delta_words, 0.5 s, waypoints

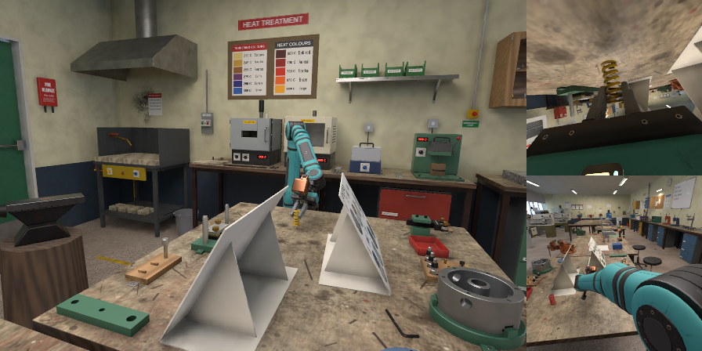R 149 376 1236, -45 57 -69, 84 0 -55, 26. Base. Camera 445, 0 17 99, 100 -2 0

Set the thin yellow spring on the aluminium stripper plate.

R left 171 up 88 near 33 cw 4 close 26 B500500500
